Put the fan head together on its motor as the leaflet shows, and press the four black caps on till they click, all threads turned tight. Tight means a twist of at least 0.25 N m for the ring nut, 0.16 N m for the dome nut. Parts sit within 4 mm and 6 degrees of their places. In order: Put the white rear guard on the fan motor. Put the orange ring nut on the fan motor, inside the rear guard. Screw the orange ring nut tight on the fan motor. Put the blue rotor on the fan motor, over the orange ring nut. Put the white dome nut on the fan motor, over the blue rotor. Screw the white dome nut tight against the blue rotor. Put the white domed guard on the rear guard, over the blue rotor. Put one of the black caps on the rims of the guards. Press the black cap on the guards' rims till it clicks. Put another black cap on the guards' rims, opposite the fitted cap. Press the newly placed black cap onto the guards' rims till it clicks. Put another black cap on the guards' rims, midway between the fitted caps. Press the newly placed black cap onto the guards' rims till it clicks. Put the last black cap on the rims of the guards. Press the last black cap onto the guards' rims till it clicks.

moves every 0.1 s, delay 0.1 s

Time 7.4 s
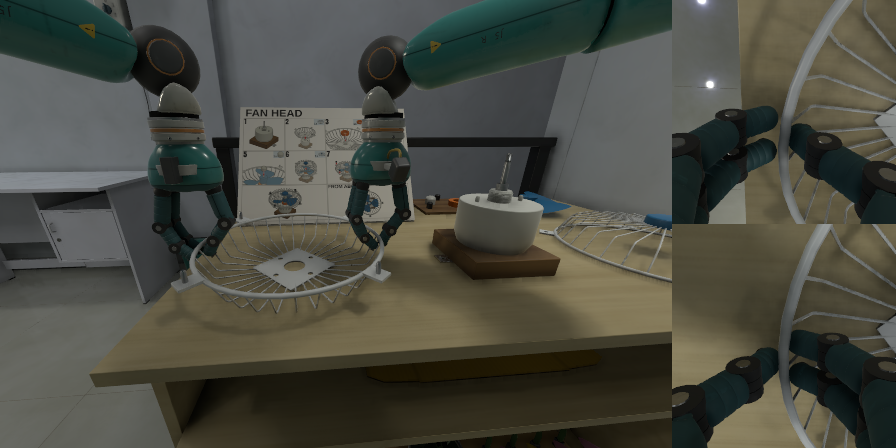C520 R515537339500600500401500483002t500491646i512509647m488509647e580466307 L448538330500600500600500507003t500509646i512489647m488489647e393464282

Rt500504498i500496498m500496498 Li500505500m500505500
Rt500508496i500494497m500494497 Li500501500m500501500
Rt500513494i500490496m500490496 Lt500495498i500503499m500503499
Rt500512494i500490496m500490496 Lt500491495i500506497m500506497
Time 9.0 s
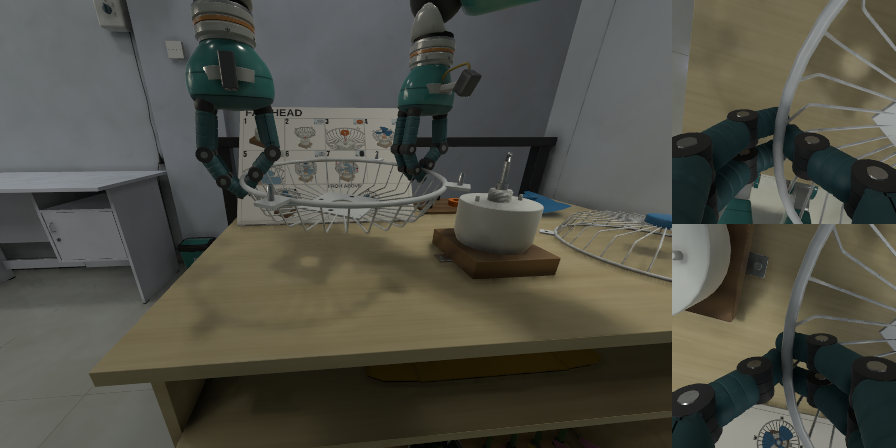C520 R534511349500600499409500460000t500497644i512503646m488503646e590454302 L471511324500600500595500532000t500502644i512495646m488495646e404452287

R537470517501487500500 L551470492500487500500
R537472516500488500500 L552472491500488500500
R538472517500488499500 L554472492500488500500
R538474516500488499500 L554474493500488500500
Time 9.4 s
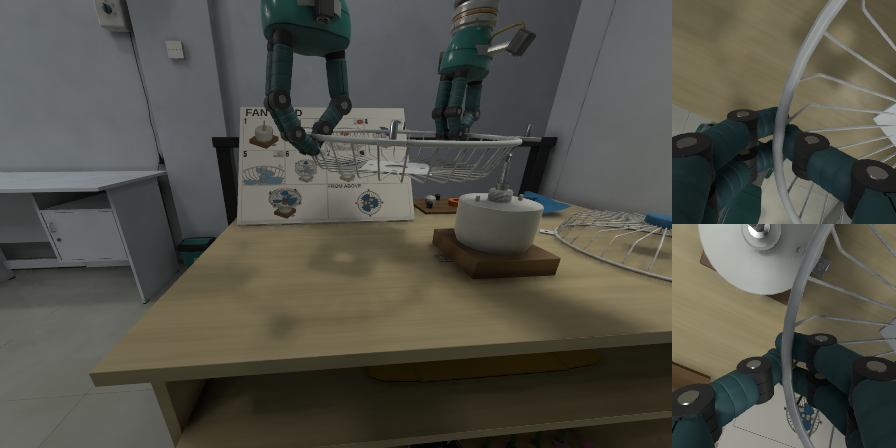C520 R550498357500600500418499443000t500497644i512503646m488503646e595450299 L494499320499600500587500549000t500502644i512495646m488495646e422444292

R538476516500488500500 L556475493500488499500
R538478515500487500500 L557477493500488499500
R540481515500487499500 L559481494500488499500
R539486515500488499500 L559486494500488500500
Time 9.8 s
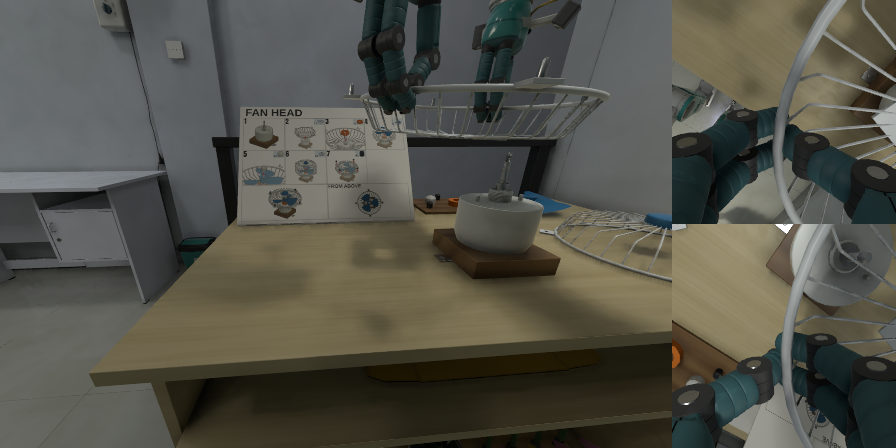C520 R567488363500600499430499429000t500497644i512503646m488503646e597447297 L518488317500600500577500564000t500502644i512495646m488495646e445438292

R534497513500489499500 L553497495501489500500
R527507510501491500500 L543507496501491500500
R515512507501493500500 L526512498500493499500
R505512504500496499500 L512512499500496499500
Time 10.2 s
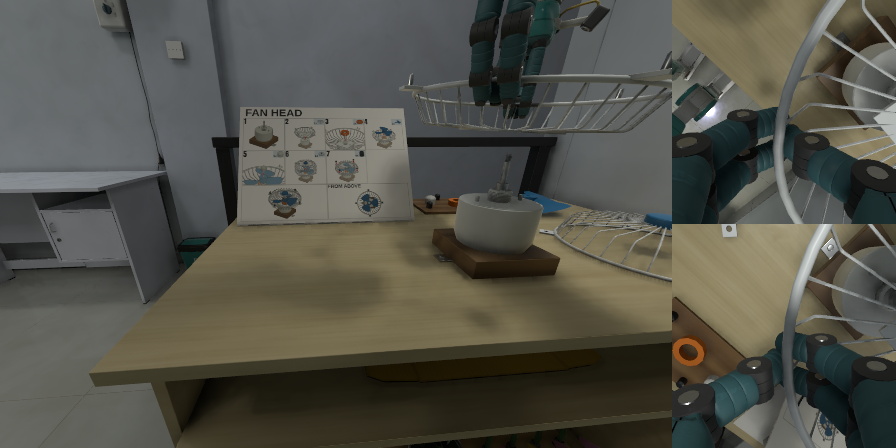C520 R581488368499600500441499419000t500497644i512503646m488503646e596447298 L539488315499600500566501575000t500502644i512495646m488495646e469438287

R500508501500498499500 L502507500
R499502500 L500502500
hold
hold
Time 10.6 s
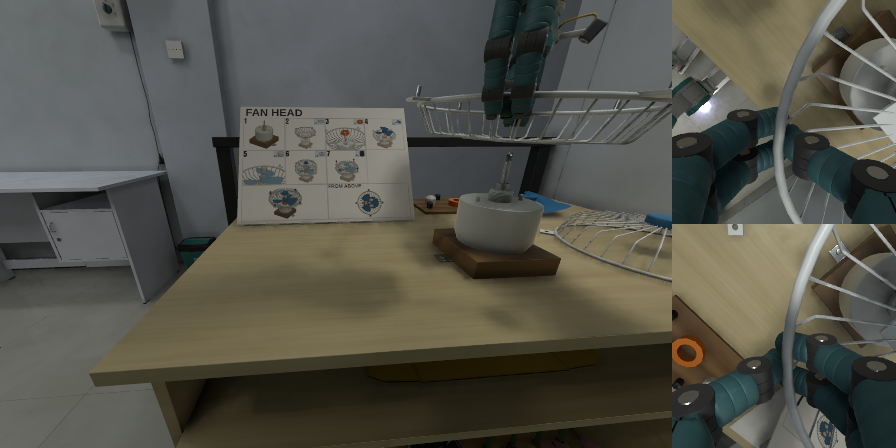C520 R581491369500600500443500418000t500497644i512503646m488503646e597448298 L541491315500600500565500576000t500502644i512495646m488495646e472440286

R500501501500500499500 L499501501
R500502501499500499500 L499502501499500499500
R500504501498500498500 L500504501498500498500
R501507501498501497500 L501507502498500497500
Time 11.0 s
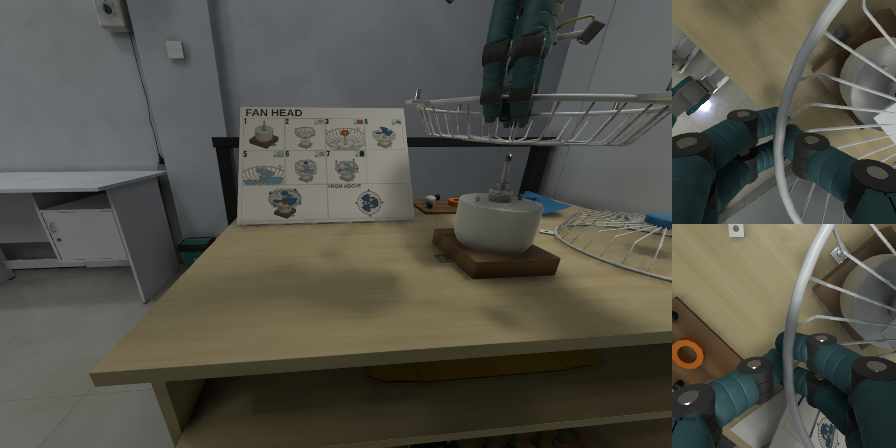C520 R581491369501600499443500418000t500497644i512503646m488503646e596448298 L541492315501600499565500576000t500502644i512495646m488495646e472441286

R501513501498501497500 L501513502498500497500
R501519501 L500518501
R500524501 L500523500
R500525500 L500525500
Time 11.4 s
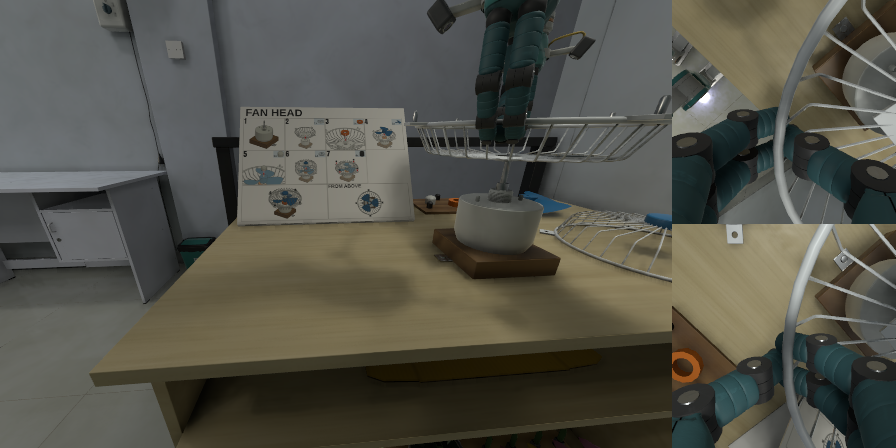C520 R582498370505600497443500418000t500497644i512503646m488503646e594450300 L541498316504600497565500576000t500502644i512495646m488495646e470444288

R500522499e504506500 L500523500
R500519500 L500519500
R500516500 L500515499
R500514499 L501513499
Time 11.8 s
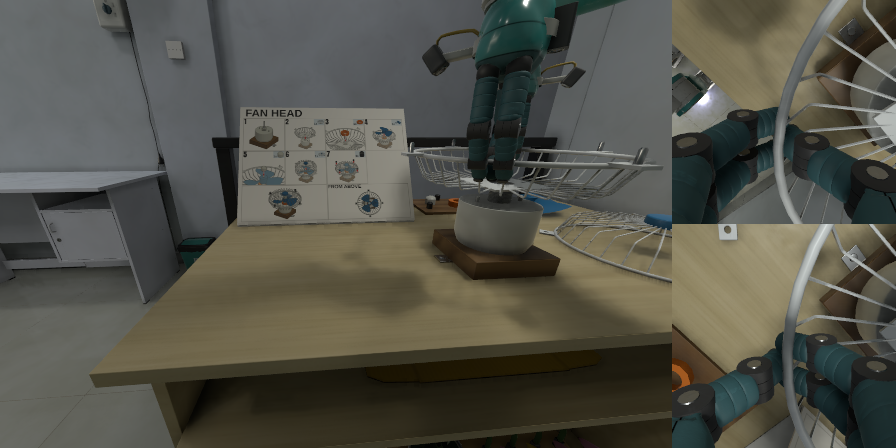C520 R582508370505600497442500418000t500497644i512503646m488503646e596454299 L541508316504600497565500576000t500502644i512495646m488495646e470449289

R500511500 L500512500
R500511500 L500511500
R500509500 L500508500
R500505500 L500506500
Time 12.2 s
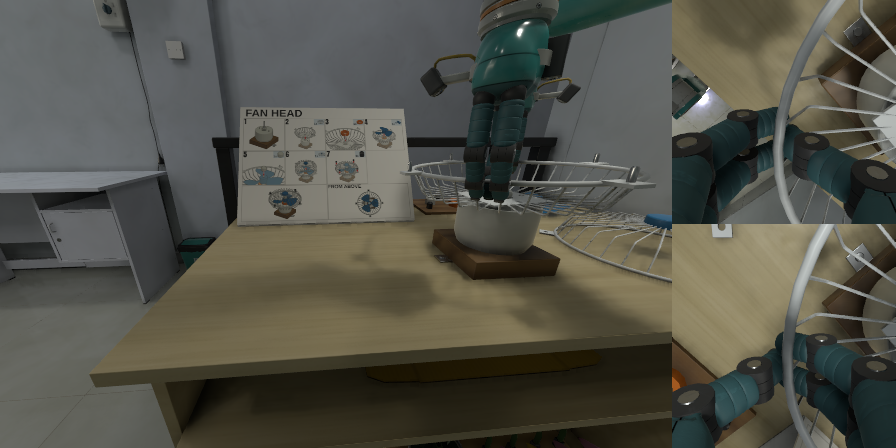C520 R582513370505600497442500418000t500497644i512503646m488503646e597457299 L541513316504600496565500576000t500502644i512495646m488495646e469452290

R500502500
hold
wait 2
Rt500503498i500498498m500498498 Lt500498497i500502498m500502498
Rt500491500i500509500m500509500 Lt500510500i500492500m500492500
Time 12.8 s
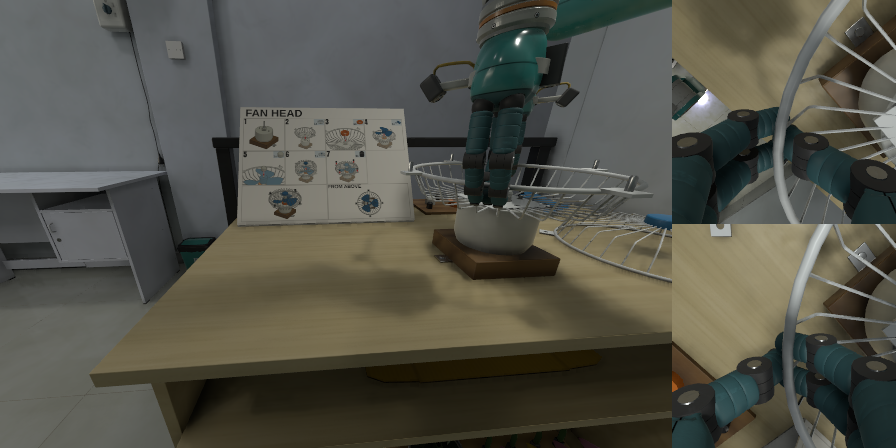C520 R582514370505600497442500418000t500497644i512503646m488503646e597457299 L541514316504600497565500576000t500502644i512495646m488495646e469453290

Rt500482501i500517501m500517501 Lt500519502i500485501m500485501
Rt500483501i500516501m500516501 Lt500518502i500485501m500485501
Rt500488501
hold
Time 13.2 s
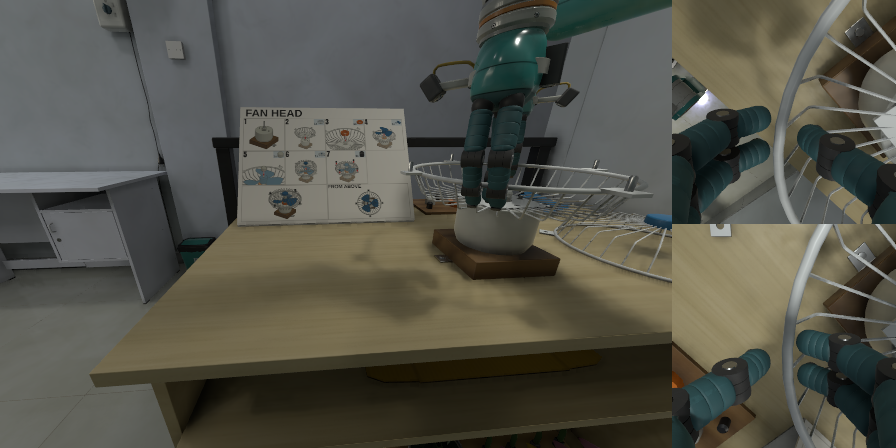C520 R582514370505600497442500418020t500481645i512518646m488518646e597457299 L541514316504600497565500576019t500519645i512482646m488482646e469453290

hold
Ri500501500m500501500
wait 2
R500497500t500491500i500509500m500509500 L500493500
R500493500t500483500i500518500m500518500 L499483500
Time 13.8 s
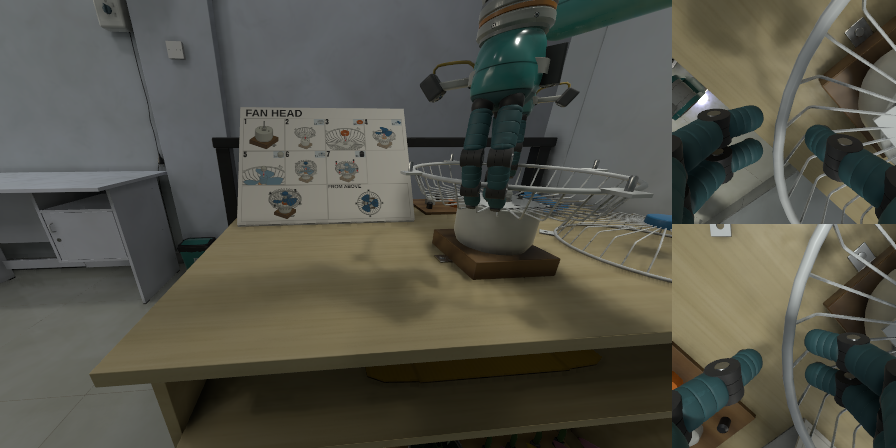C520 R582514370505600497443500418026t500478645i512521646m488521646e597457299 L541514316504600497565500576025t500522645i512479646m488479646e469453290

R500486500t500481500i500520500m500520500 L494469498500502500500
R500482500 L486461496500504500500
R500479500t500493500 L470463491500507500500
R501478500 L455472486500509501500
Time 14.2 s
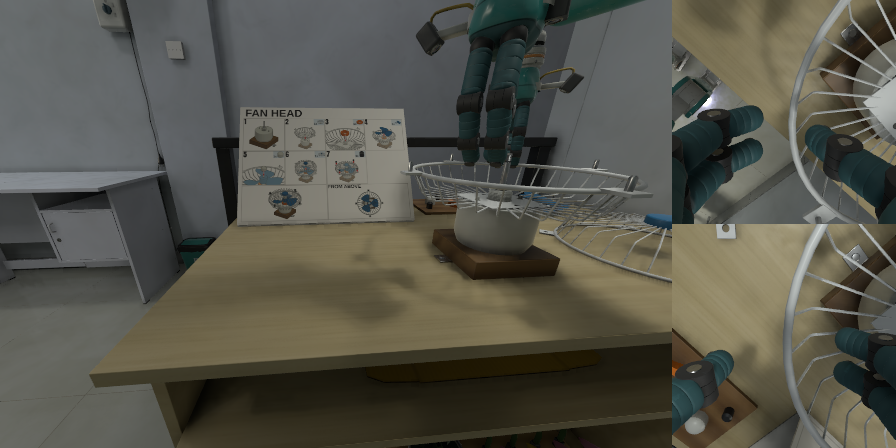C520 R582508370504600497443500418064t500459645i512540647m488540647e596455299 L537500314504600497568500574025t500522645i512479646m488479646e466446290

R503477499 L446480484500510501500e443481505
R506479498 L445485483500510501500
R511481497500500501500 L444486482500510501500
R514483496 L444487482500511501500
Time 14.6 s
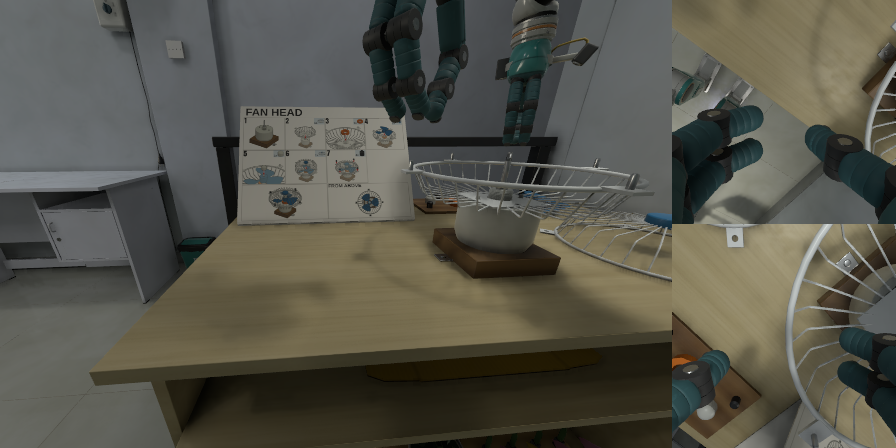C520 R584498369504600497443500418068t500457645i512542646m488542646e596451299 L514491307503600498578499563025t500522645i512479646m488479646e443438292

R516486495501500501500 L443489483500511501500
R517488495 L444490483500510501500
R519489495 L444489482500510501500
R520490495500501501500 L444490482499511501500
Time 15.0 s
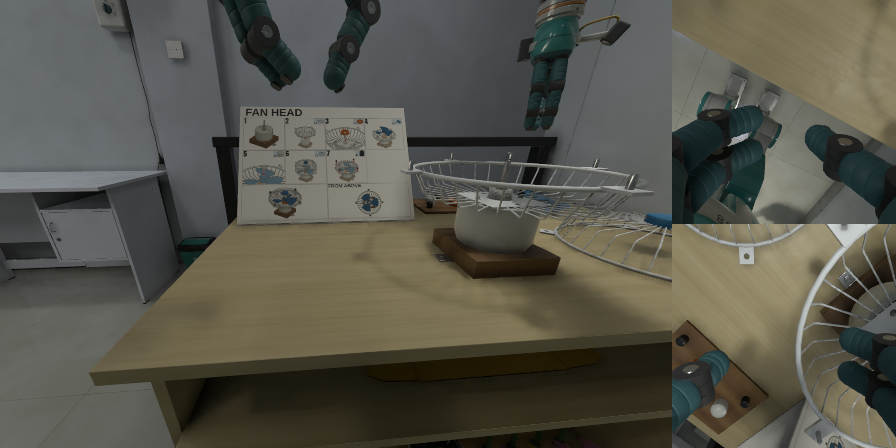C520 R591492367503600498443500418068t500457645i512542646m488542646e599448296 L490486300502600499587499550025t500522645i512479646m488479646e418436288

R520493494501501501500 L444490483499511501500
R521495494 L444490483500510500500e451499469
R521497494 L443490483500510500500e451499463
R521499494500500501500 L443490483500510501500e454501460
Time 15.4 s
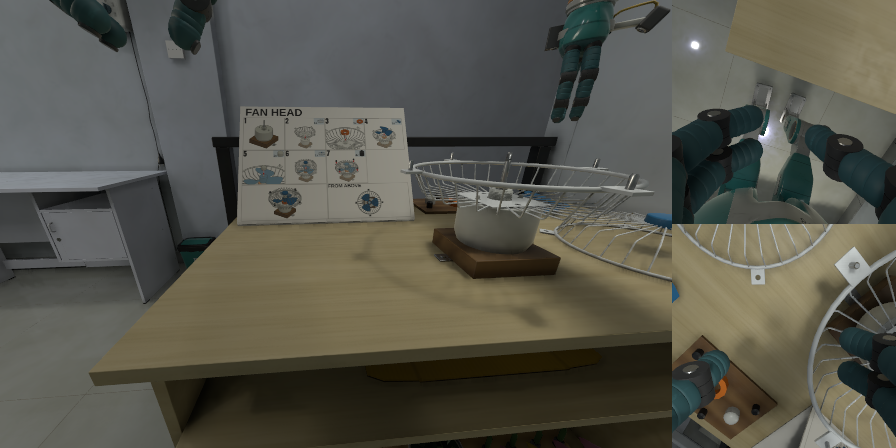C520 R600489364502600499442500419068t500457645i512542646m488542646e603447293 L465482292501600499593499536025t500522645i512479646m488479646e396436277

R520504494 L444491483500510501500e457503456
R519509495501500501500 L445490483501510501500
R512515496 L447490483500510501500
R506516498 L452489485500509501500
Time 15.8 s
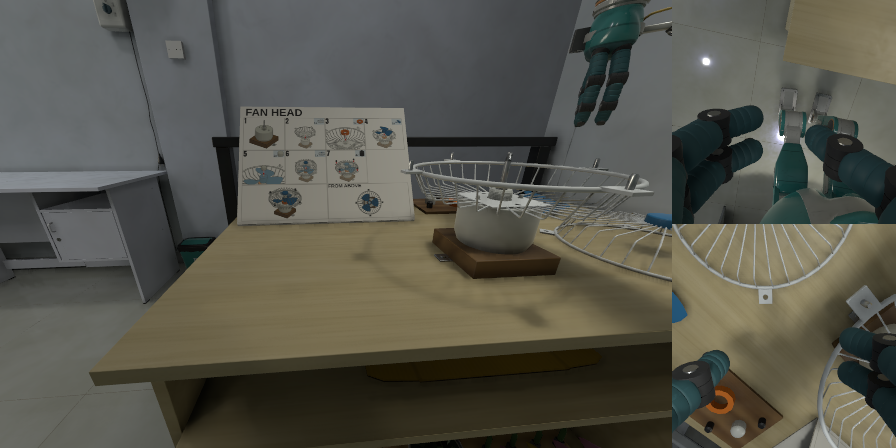C520 R608491362500600500442500419068t500457645i512542646m488542646e608448290 L441478285500600500598499522025t500522645i512479646m488479646e376437258

R501515500 L464493489500507500500
R500510500 L477495493500504500500
R500505500 L490498497500502501500
L497499500
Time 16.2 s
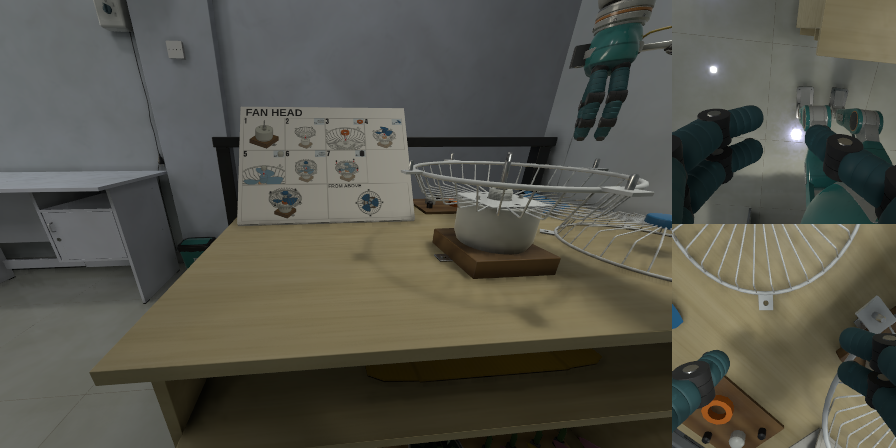C520 R608497362501600500442500419068t500457645i512542646m488542646e610450288 L427475280501600500599499513025t500522645i512479646m488479646e368438241

hold
hold
hold
R500500500 B500498502
B500494506
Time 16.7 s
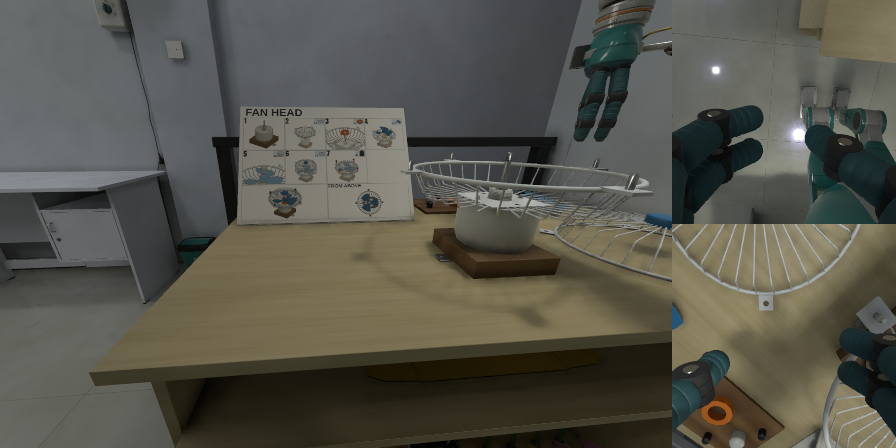C520 R608497362501600500442500419068t500457645i512542646m488542646e610450288 L427475280500600500599500512025t500522645i512479646m488479646e368438241

B500489511
B500485515
B500481518
B500477522
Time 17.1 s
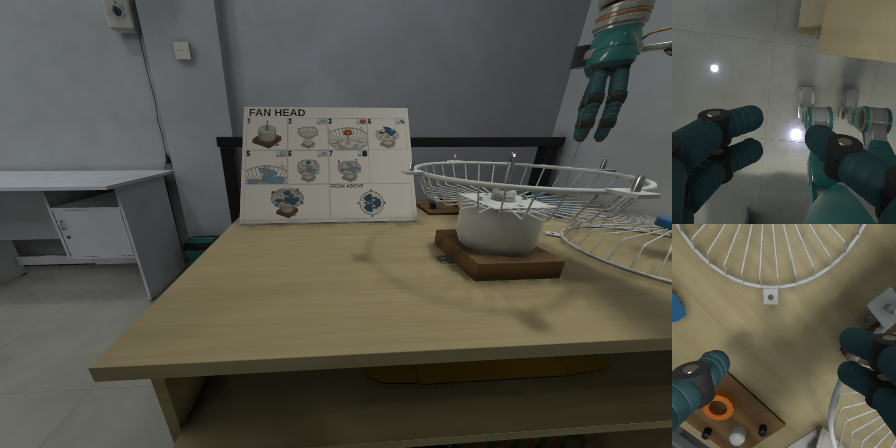C520 R608497362501600500442500419068t500457645i512542646m488542646e610450288 L427475281500600500599500512025t500522645i512479646m488479646e368438241

B500474526
B500471529
B500468531
B500466534
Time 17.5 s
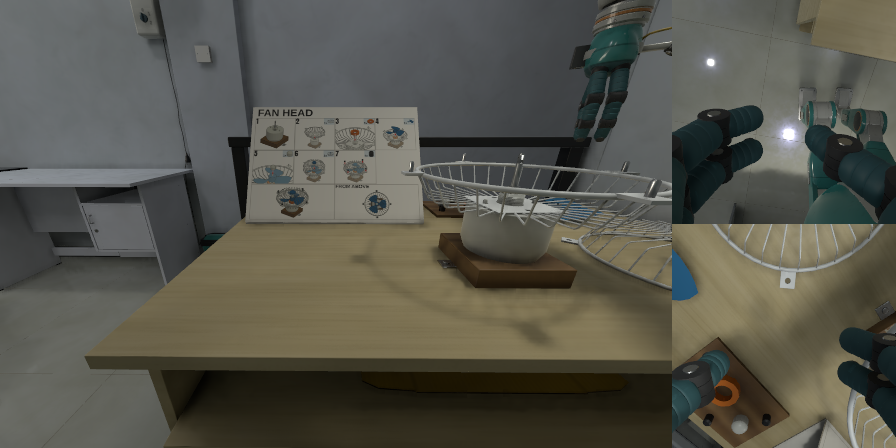C520 R609497362501600500442500419068t500457645i512542646m488542646e610450288 L427475281500600500599500512025t500522645i512479646m488479646e368438241

B500465535
B501463537
B501462537
B501462538
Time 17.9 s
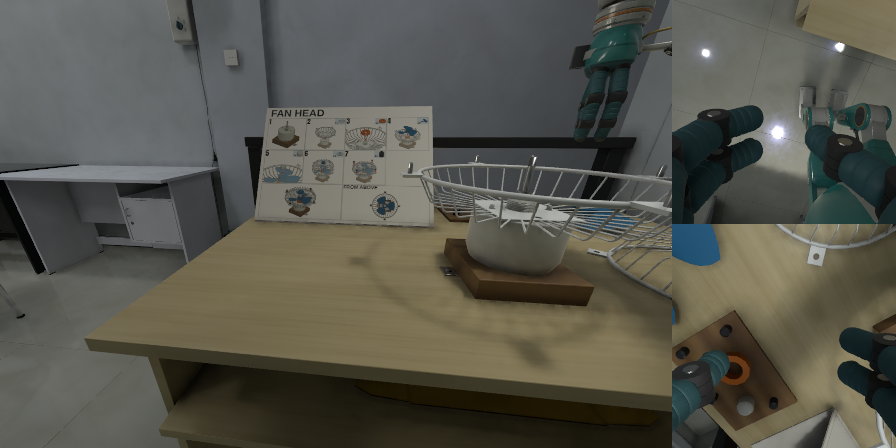C520 R608497362501600500442500419068t500457645i512542646m488542646e610450289 L427475280500600500599500512025t500522645i512479646m488479646e368439241

B500462538
B500463537
B500464535
B501466533
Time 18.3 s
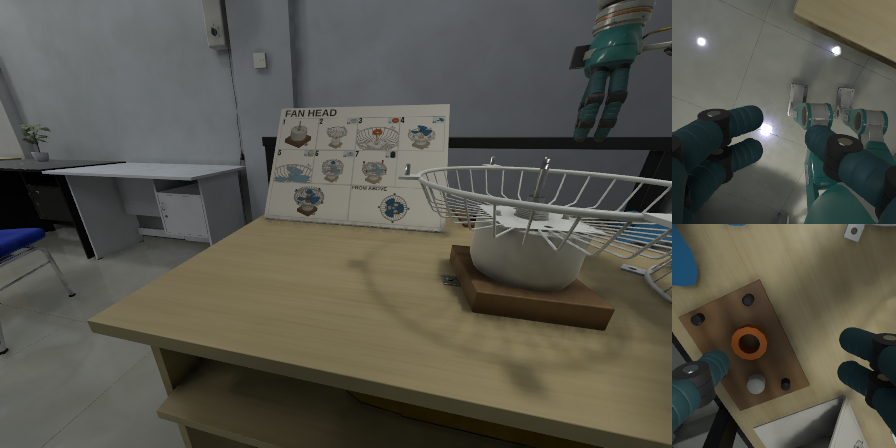C520 R608497362501600500442500419068t500457645i512542646m488542646e610450289 L427475281500600500599500512025t500522645i512479646m488479646e368439241

B501468531
B500471529
B500474527
B500477523
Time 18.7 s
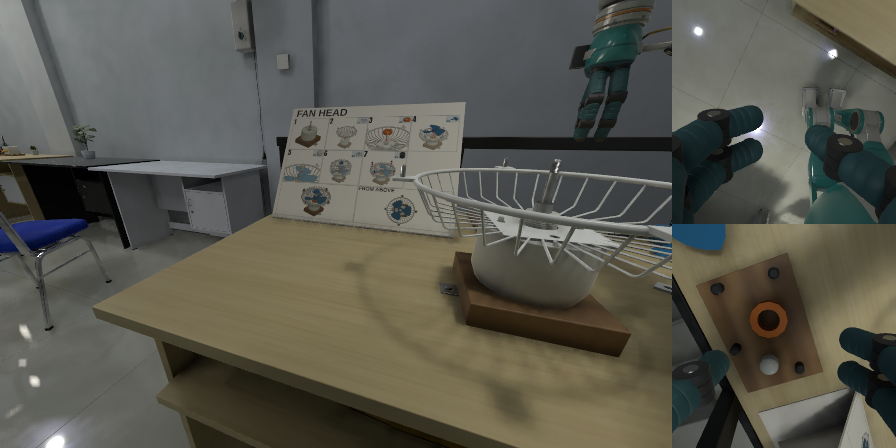C520 R608497362501600500442500419068t500457645i512542646m488542646e610450288 L427475281500600500599500512025t500522645i512479646m488479646e367438241

B500481519
B500485515
B500489511
B500493507
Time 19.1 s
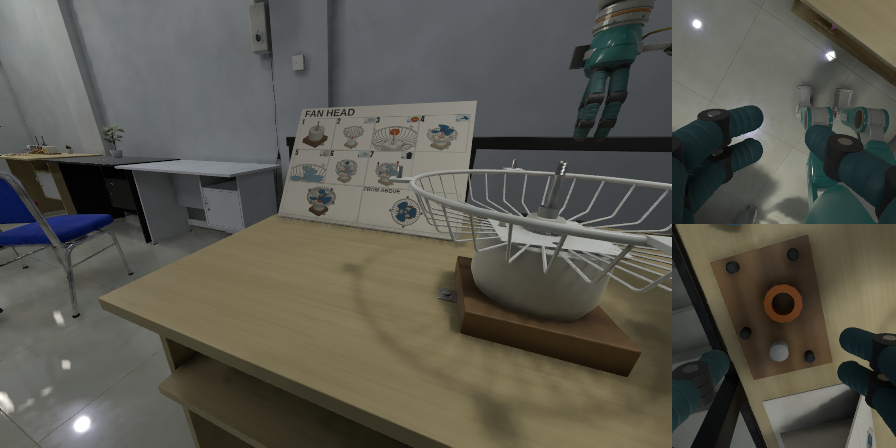C520 R608497362500600500442500419068t500457645i512542646m488542646e610450288 L427474281500600500599500512025t500522645i512479646m488479646e367438241

hold
hold
hold
hold
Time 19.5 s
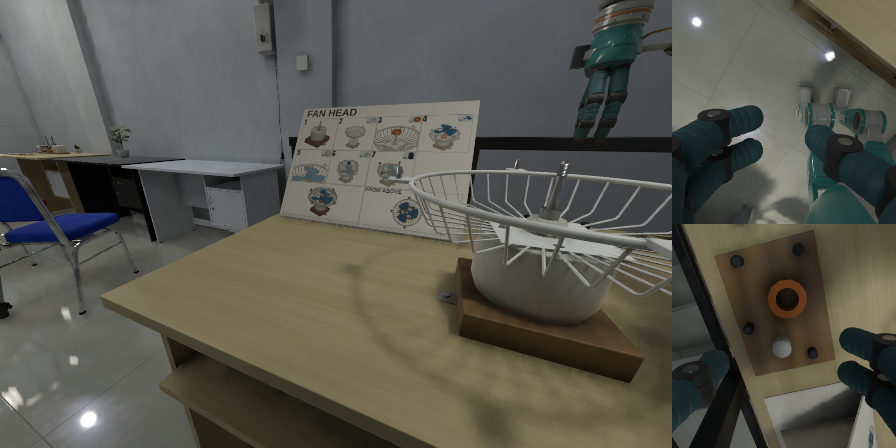C520 R608497362501600500442500419068t500457645i512542646m488542646e610450288 L427475281500600500599500512025t500522645i512479646m488479646e368438241

hold
R501509500
R500521499
R501539499
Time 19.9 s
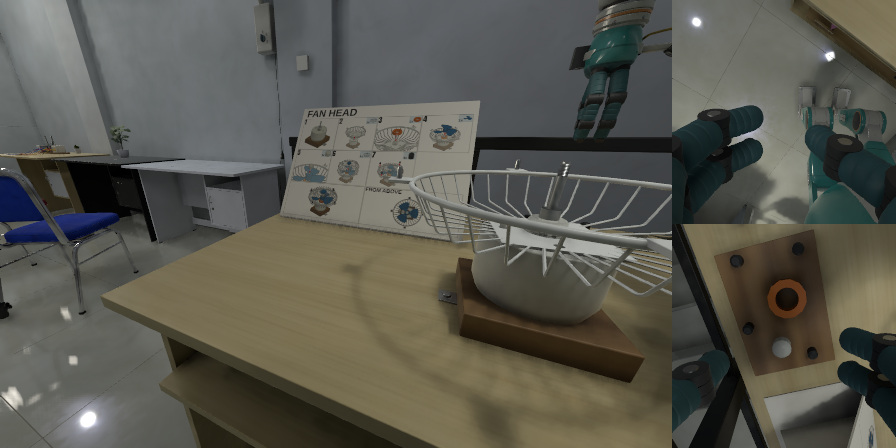C520 R609498362501600500442500419068t500457645i512542646m488542646e610451288 L427475281500600500599500512025t500522645i512479646m488479646e368438241

R501553498500501501500
R501560498
R501557498
R500544499
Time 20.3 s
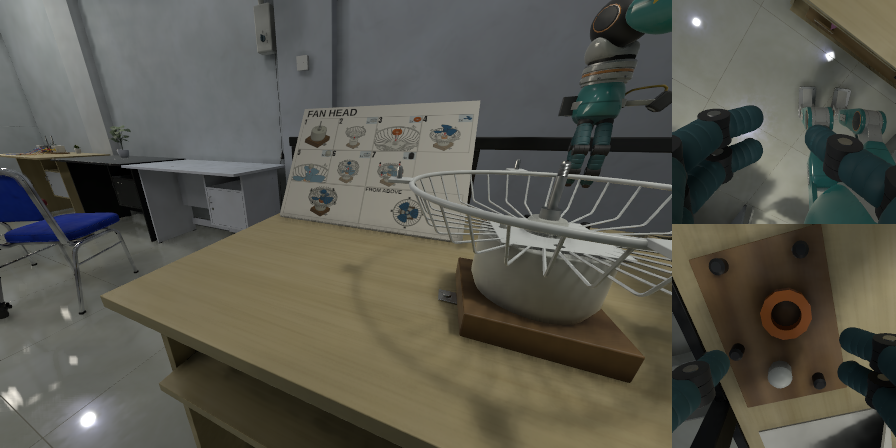C520 R609519361500600499441500419068t500457645i512542646m488542646e613458287 L427475281500600500599500512025t500522645i512479646m488479646e368438241

R500528500
R500513500
hold
hold
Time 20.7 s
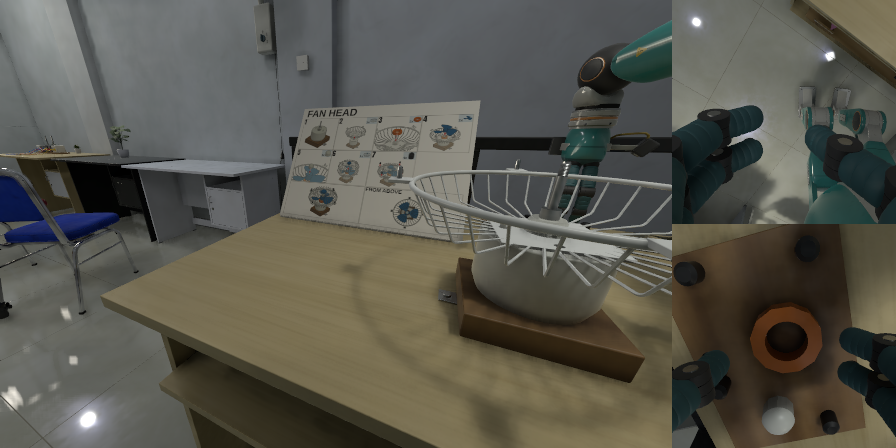C520 R609533361500600500441500419068t500457645i512542646m488542646e613464288 L427475281500600500599500512025t500522645i512479646m488479646e368438241

R500504500500498500500
R499509500500495500500
R499515500500494500500
R499517500501494500500
